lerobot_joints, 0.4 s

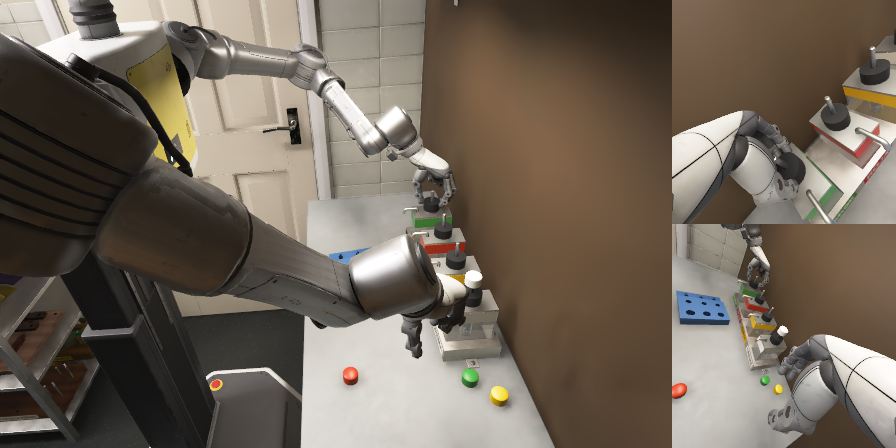R joints 96 84 -137 120 38 -4 48, 552 -340 1100, 0 0 -100, 71 71 0, 52, tips 13 16 134, 26 85 135, 7 85 135, -11 44 71. L joints 56 53 -81 102 33 -49 67, 681 190 1006, -1 1 -100, -96 27 1, 36, tips 14 -24 134, 26 -76 135, 7 -76 135, -11 -47 60. Torso joints 923. Base. Camera 431 -769 1615, -1 82 -57, 100 -3 -7
{"right_j1.pos": 96.4, "right_j2.pos": 84.1, "right_j3.pos": -136.7, "right_j4.pos": 119.9, "right_j5.pos": 38.2, "right_j6.pos": -4.1, "right_j7.pos": 48.0, "right_grip.pos": 50, "right_thumb_x.pos": 13.0, "right_thumb_y.pos": 16.4, "right_thumb_z.pos": 133.8, "right_index_x.pos": 26.0, "right_index_y.pos": 84.7, "right_index_z.pos": 135.3, "right_middle_x.pos": 7.0, "right_middle_y.pos": 84.7, "right_middle_z.pos": 135.4, "right_ring_x.pos": -11.0, "right_ring_y.pos": 43.7, "right_ring_z.pos": 70.9, "left_j1.pos": 55.9, "left_j2.pos": 53.1, "left_j3.pos": -80.8, "left_j4.pos": 101.6, "left_j5.pos": 32.7, "left_j6.pos": -48.6, "left_j7.pos": 66.9, "left_grip.pos": 34, "left_thumb_x.pos": 14.3, "left_thumb_y.pos": -24.2, "left_thumb_z.pos": 133.8, "left_index_x.pos": 26.1, "left_index_y.pos": -76.0, "left_index_z.pos": 135.5, "left_middle_x.pos": 7.2, "left_middle_y.pos": -75.9, "left_middle_z.pos": 135.1, "left_ring_x.pos": -10.9, "left_ring_y.pos": -46.7, "left_ring_z.pos": 60.2, "t1.pos": 923.0, "forward.pos": 0.0, "left.pos": 0.0, "turn_left.pos": 0.0}

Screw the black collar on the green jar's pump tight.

{"right_j1.pos": 96.6, "right_j2.pos": 84.1, "right_j3.pos": -136.9, "right_j4.pos": 119.9, "right_j5.pos": 38.3, "right_j6.pos": -4.0, "right_j7.pos": 47.9, "right_grip.pos": 51, "right_thumb_x.pos": 13.4, "right_thumb_y.pos": 16.1, "right_thumb_z.pos": 133.8, "right_index_x.pos": 26.0, "right_index_y.pos": 84.6, "right_index_z.pos": 135.3, "right_middle_x.pos": 6.9, "right_middle_y.pos": 85.3, "right_middle_z.pos": 135.4, "right_ring_x.pos": -10.7, "right_ring_y.pos": 43.8, "right_ring_z.pos": 70.8, "left_j1.pos": 72.0, "left_j2.pos": 55.6, "left_j3.pos": -100.5, "left_j4.pos": 96.3, "left_j5.pos": 68.4, "left_j6.pos": -19.5, "left_j7.pos": 19.4, "left_grip.pos": 21, "left_thumb_x.pos": 14.2, "left_thumb_y.pos": -28.1, "left_thumb_z.pos": 133.9, "left_index_x.pos": 26.0, "left_index_y.pos": -73.9, "left_index_z.pos": 135.4, "left_middle_x.pos": 7.1, "left_middle_y.pos": -73.9, "left_middle_z.pos": 135.1, "left_ring_x.pos": -10.9, "left_ring_y.pos": -46.9, "left_ring_z.pos": 60.3, "t1.pos": 922.1, "forward.pos": -0.1, "left.pos": 0.0, "turn_left.pos": 0.0}
